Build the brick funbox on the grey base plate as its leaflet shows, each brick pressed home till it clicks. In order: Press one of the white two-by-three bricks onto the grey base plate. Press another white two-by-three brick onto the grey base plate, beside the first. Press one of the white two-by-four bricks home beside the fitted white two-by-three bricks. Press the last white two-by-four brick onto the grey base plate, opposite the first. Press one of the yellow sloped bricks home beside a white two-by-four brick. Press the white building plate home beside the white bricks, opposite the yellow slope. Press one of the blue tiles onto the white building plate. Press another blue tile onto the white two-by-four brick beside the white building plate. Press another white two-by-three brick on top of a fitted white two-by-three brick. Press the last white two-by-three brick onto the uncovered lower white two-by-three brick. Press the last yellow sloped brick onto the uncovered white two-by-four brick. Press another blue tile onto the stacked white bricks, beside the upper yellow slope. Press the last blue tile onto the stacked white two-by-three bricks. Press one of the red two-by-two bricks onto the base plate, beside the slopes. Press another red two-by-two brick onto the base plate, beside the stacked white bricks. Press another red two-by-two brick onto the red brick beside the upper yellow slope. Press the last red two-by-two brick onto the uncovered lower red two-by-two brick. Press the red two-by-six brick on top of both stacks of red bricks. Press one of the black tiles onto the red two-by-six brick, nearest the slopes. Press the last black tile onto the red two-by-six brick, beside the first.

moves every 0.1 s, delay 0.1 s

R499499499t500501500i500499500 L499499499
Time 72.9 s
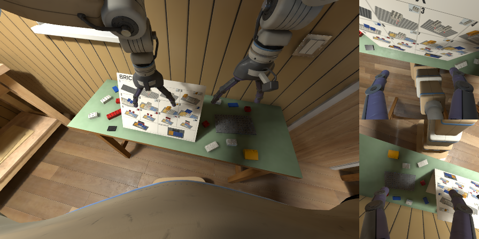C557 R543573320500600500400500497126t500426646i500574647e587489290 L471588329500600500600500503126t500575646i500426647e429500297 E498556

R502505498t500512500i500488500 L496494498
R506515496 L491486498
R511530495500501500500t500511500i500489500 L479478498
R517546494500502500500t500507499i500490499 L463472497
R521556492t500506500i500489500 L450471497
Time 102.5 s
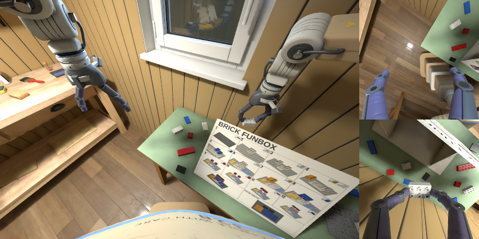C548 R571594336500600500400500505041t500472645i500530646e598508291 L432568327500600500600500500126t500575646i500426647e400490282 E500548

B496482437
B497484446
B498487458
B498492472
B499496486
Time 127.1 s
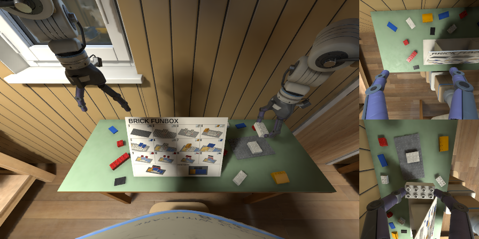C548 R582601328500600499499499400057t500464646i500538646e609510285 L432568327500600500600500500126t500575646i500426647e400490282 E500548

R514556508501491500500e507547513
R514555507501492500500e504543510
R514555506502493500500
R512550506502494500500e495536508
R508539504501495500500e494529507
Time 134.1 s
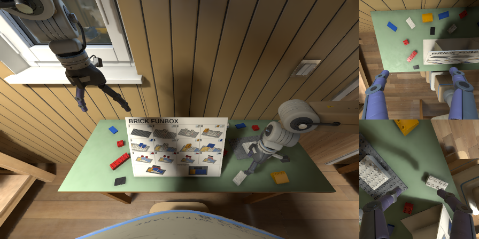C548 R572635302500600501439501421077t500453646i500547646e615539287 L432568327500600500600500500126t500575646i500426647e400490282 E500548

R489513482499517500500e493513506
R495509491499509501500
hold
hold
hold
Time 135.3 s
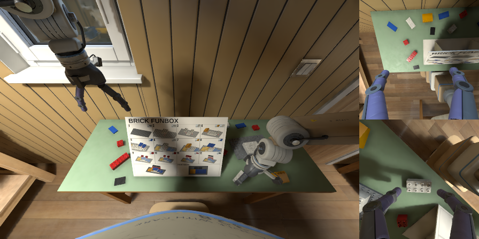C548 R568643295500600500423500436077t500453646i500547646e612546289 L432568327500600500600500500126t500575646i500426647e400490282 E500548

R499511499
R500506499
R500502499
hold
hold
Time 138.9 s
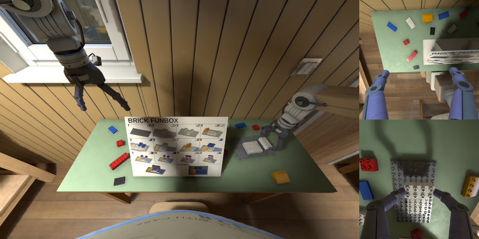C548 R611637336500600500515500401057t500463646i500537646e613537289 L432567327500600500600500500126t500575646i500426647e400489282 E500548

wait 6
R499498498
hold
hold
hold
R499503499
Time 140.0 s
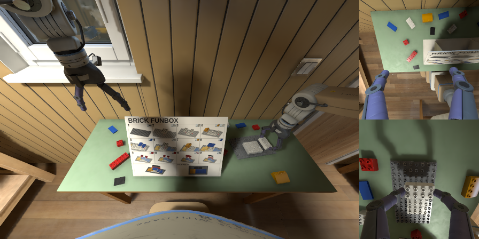C548 R611637336500600500515500401057t500463646i500537646e613537289 L432567327500600500600500500126t500575646i500426647e400489282 E500548

R500508499
R500510499
R500510499
R498508498
R497505498
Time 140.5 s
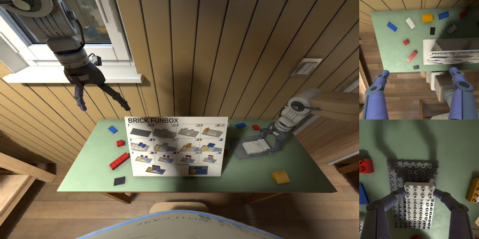C548 R611643336500600500515500401057t500463646i500537646e611541290 L432567327500600500600500500126t500575646i500426647e400489282 E500548

R497504498
R498503498
hold
R499499499
hold
hold
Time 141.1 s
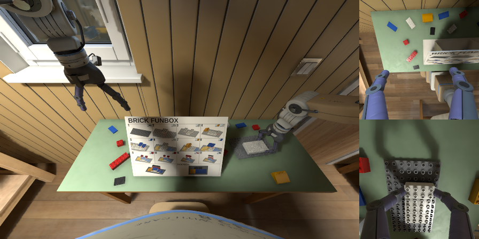C548 R611645336500600500515500401057t500463646i500537646e611542290 L432567327500600500600500500126t500575646i500426647e400489282 E500548

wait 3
R499497499
R499496499
hold
R499498499
R499499499
R499500499
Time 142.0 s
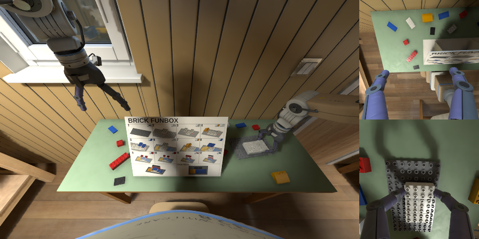C548 R611644336500600500515500401057t500463646i500537646e611542290 L432567327500600500600500500126t500575646i500426647e400489282 E500548

R499500499
hold
hold
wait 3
R499502499
R499505499
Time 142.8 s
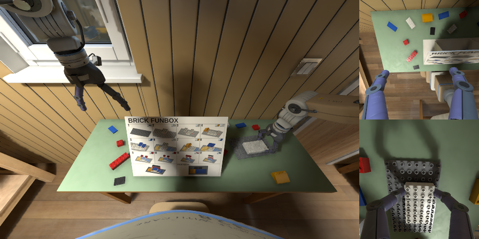C548 R611645336500600500515500401057t500464646i500537646e610543290 L432567327500600500600500500126t500575646i500426647e400489282 E500548

R499508499
R500511498
R500512498501500500500
R500510498502500500500
R500510498499500500500
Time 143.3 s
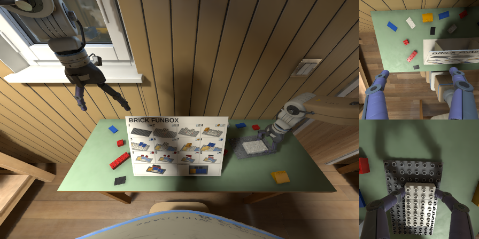C548 R612647337501600502515502401057t500465645i500538645e611544291 L432567327500600500600500500126t500575646i500426647e401490283 E500548

R500509498495500500500
R499503498497500500500e492511503
R499497498501500500500e505503494
R500497497502500500500
hold
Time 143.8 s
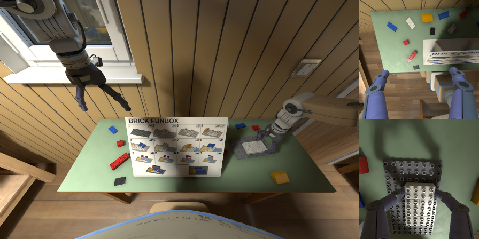C548 R611647336501600500515500401057t500464645i500537646e610546290 L432568327500600500600500500126t500575646i500426647e400490282 E500548

hold
hold
hold
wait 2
R500498498
hold
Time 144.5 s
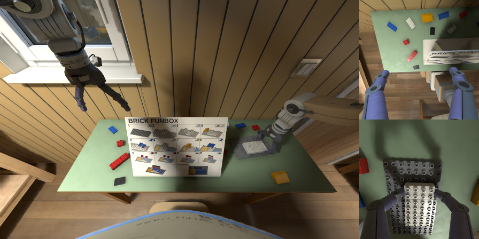C548 R611647336501600500515500401057t500464646i500537646e610546290 L432568327500600500600500500126t500575646i500426647e400490282 E500548

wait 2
R499497499t500514497i500479496
Rt500499500i500499500
R499496499t500498500i500502500
R499495499t500496500i500504500
R499493499t500493500i500507500
R499489498t500492500i500508500
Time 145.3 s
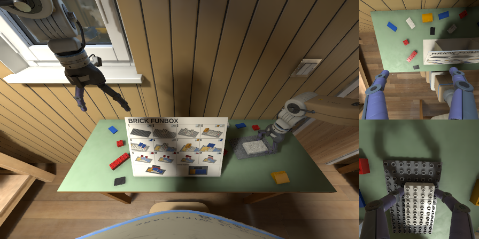C548 R611646336501600500515500401064t500460646i500540646e611545290 L432568327500600500600500500126t500575646i500426647e400490282 E500548

R499484498t500495500i500504500
R499480497500501500500
R500479492500506500500
R501480484500514500500i500499501
R503484472500525501500
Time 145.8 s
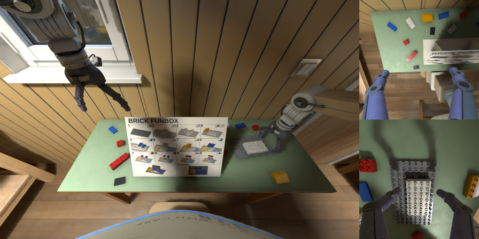C548 R611637334501600500508500400075t500454646i500546646e617539285 L432568327500600500600500500126t500575646i500426647e400490282 E500548

R504489461499535501500
R505493456499542501500
R505496454500547500500
R505499454499549500500
R505501455499549501500
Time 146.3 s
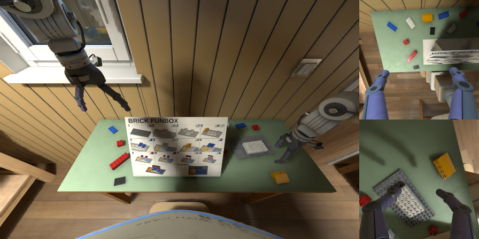C548 R614633313501600501439501421074t500454646i500545647e631539265 L432568327500600500600500500126t500575646i500426647e400490282 E500548

R504504459500546501500e513501470
R503506465500540500500
R502508476499530500500
R501508487499519501500
R500504495500509501500
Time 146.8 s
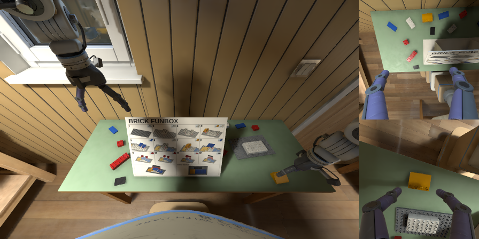C548 R616638296501600500402501481074t500454646i500545647e636541253 L432568327500600500600500500126t500575646i500426647e400490283 E500548

R499500498
hold
hold
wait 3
R498498500
hold
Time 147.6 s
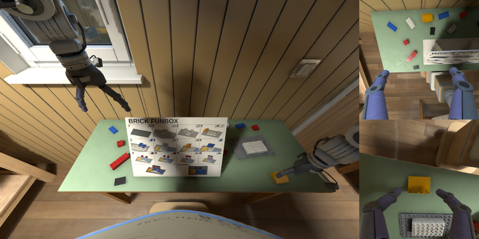C548 R616638295500600500401500486074t500454646i500545647e636541253 L432568327500600500600500500126t500575646i500426647e400490283 E500548

hold
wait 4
R500506499t500505501i500495500
R500513499
R500515499500501499500t500505500
R499514498t500504500i500495500
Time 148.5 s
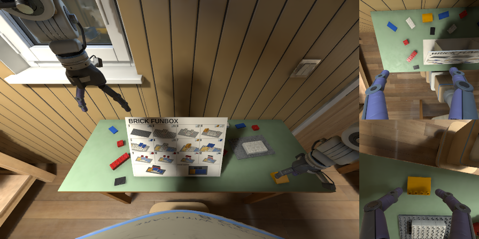C548 R616642295500600500401500486066t500458646i500541647e635543255 L432568327500600500600500500126t500575646i500426647e400490283 E500548

R499510498t500505500i500495500
R499506499t500505500i500495500
Rt500505500i500495500
Rt500505500i500495500
Rt500505500i500495500
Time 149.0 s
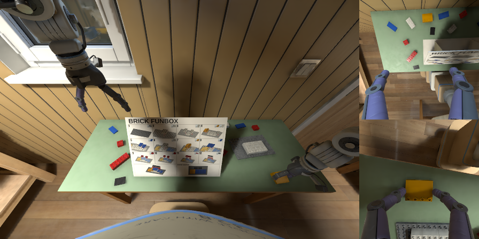C548 R616647295501600500401501486054t500465646i500535647e635544256 L432568327500600500600500500126t500575646i500426647e400490283 E500548

Rt500505500i500500499
Rt500505500i500501500
Rt500506500
Rt500506500
Rt500506500
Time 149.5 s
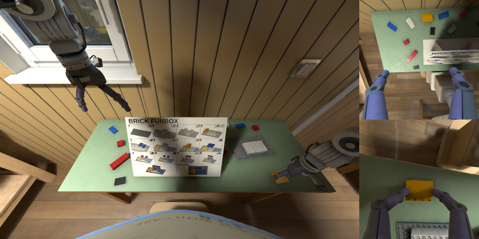C548 R617647295501600500401501487046t500472646i500535647e635544256 L432568327500600500600500500126t500575646i500426647e400490283 E500548

Rt500502499i500497499
Rt500505498i500491498
Rt500507497i500486497
Rt500509497i500485497
R500494499
R500489499
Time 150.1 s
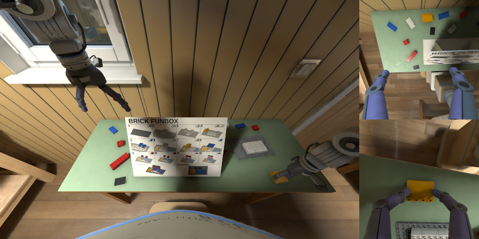C548 R616647295500600500401500487044t500474646i500534646e635544256 L432568327500600500600500500126t500575646i500426647e400490283 E500548

R499484499
R497479500500501500500
R493478505500506500500
R486480512500513500500
R476484523499524500500
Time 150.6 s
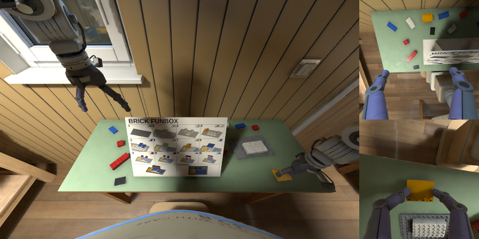C548 R615638297500600501400500493044t500474646i500534646e635541256 L432568327500600500600500500126t500575646i500426647e400490283 E500548

R467488533499535500500e483497542
R464493536500542500500
R463496536500547500500
R462499536500550500500
R464500535501549500500
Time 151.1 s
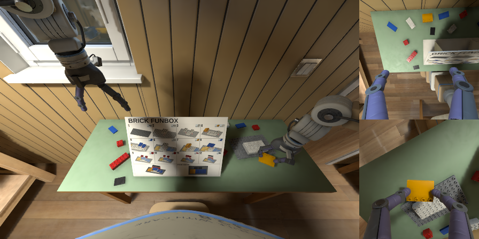C548 R597633315500600499421501561044t500474646i500534646e623542278 L432568327500600500600500500126t500575646i500426647e400490282 E500548

R465501533501545500500e466502536
R468503530501540500500e466500532
R477505522501529500500
R486507512501519500500
R494503505501510500500
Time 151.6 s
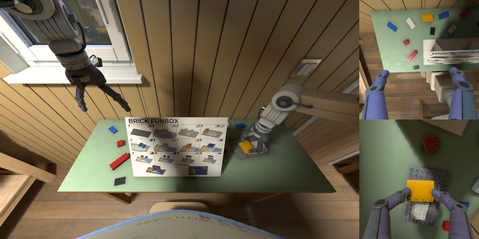C548 R582636330500600499480501598044t500474646i500534646e609544291 L432568327500600500600500500126t500575646i500426647e400490282 E500548

hold
hold
hold
hold
hold
R500499498
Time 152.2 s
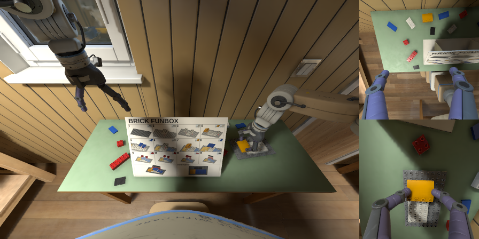C548 R581637331500600500485500599044t500474646i500534646e608545291 L432568327500600500600500500126t500575646i500426647e400490282 E500548

hold
hold
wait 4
R498507497
R496515496
R498513497
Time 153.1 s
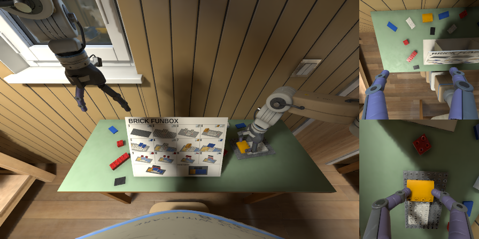C548 R581641331500600500485500599044t500474646i500534646e608547292 L432568327500600500600500500126t500575646i500426647e400490282 E500548

R501508499
R501505499
R500503498
hold
hold
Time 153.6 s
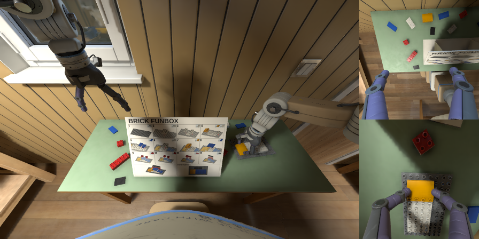C548 R581644331500600500485500599044t500474646i500534646e607549292 L432568327500600500600500500126t500575646i500426647e400490282 E500548

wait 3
R499503499
R499507499
R500509499
R500512498
R500514498498500500500
R500513498497500500500
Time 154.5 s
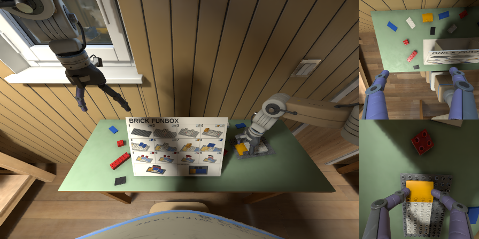C548 R581646332500600500485500599045t500472645i500533645e607550293 L432568327500600500600500500126t500575646i500426647e401490283 E500548

R500513497500500500500
R501511496503500500500
R501505496
R501499498499500501500
R500498498498500501500
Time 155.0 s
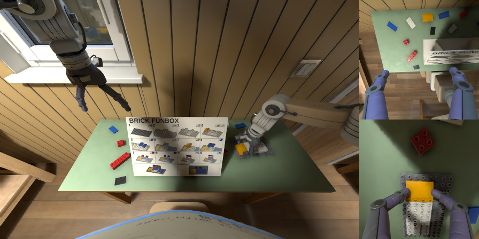C548 R581646331501600501485499599045t500472645i500534645e607550292 L432568327500600500600500500126t500575646i500426647e401490283 E500548

R500498498499500500500
hold
hold
hold
hold
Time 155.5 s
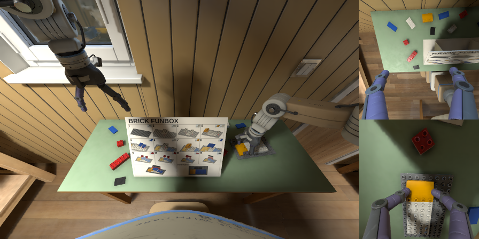C548 R581645331500600500485500599044t500473646i500534646e607550292 L432568327500600500600500500126t500575646i500426647e400490282 E500548

Rt500507498i500488498 L500498499t500488500i500512500
R500498499t500499500i500495500 L499497498
R500497499t500489500i500504500 L499497498t500489500i500511500e504497499
R499496499t500486500i500507500 Lt500493499i500510499
R499493499t500487500i500509500 Lt500494500i500511500
R499490499 Lt500494500i500511500
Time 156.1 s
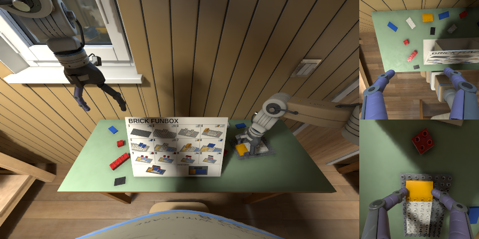C548 R581644331500600500485500599058t500462646i500537646e607549292 L432567327500600500600500500101t500560646i500442647e401489281 E500548

R500487498t500498500i500502500 Lt500494500i500512500
R499484498 Lt500493500i500505500
R496475497e501483501 Lt500493500i500505500
R492465495e500473503 Lt500492500i500504500
R489457492e499464503 Lt500501500i500502500
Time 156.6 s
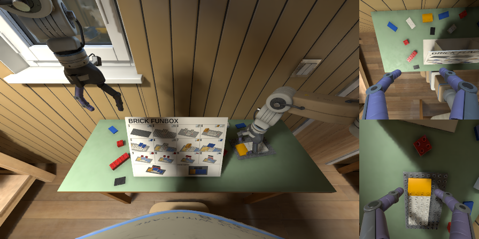C548 R580635330500600500485500599066t500458646i500541646e609541291 L432567327500600500600500500080t500550646i500453647e401489281 E500548

R488452491e499458501 Lt500497500i500512499
R490460492e495465501 Lt500499500i500501500
R493474494e495478501 Lt500496500
R497487497e494487502 Lt500498500i500501500
Re496496502 Lt500497500i500498500
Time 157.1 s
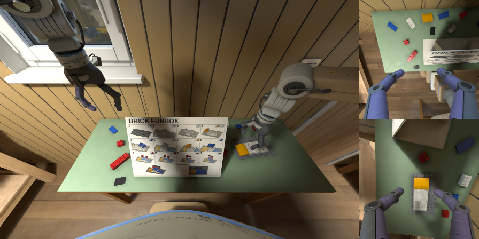C548 R575616327500600500485500599066t500458646i500541646e609526291 L432568327500600500600500500072t500546646i500458647e401489281 E500548

R499498499 Lt500498500
hold
hold
hold
B502499499
B510499499
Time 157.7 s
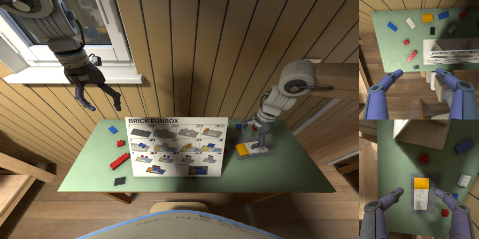C548 R575616327500600500485500599066t500458646i500541646e609526291 L432567327500600500600500500070t500544646i500457647e401489282 E500548

B519499500
B526499500
B531498500
B530498500
B526499500
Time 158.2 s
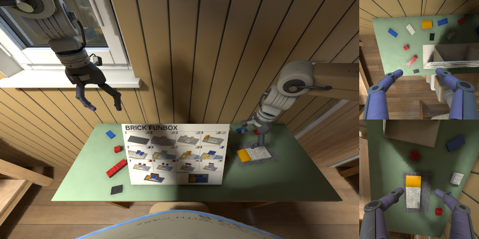C548 R575616327500600499485501599066t500458646i500541646e608526292 L432568327500600500600500500070t500544646i500457647e401489283 E500548

B519499500
hold
hold
hold
hold
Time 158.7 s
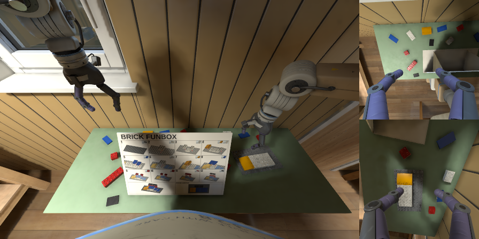C548 R575616326500600500485500599066t500458646i500541646e609525291 L432567326500600500600500500070t500544646i500457647e400488281 E500548

hold
hold
hold
hold
hold
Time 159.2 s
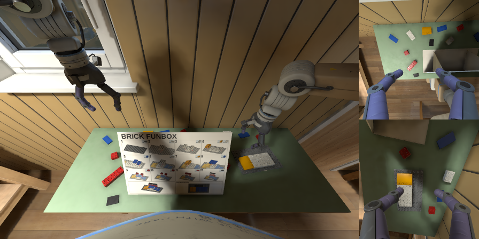C548 R575616327500600500485500599066t500458646i500541646e608526291 L432567327500600500600500500070t500544646i500457647e401489281 E500548

hold
L497505501500496500500
L493513503499491500500
L488523506498483500500
L484532508497476499500
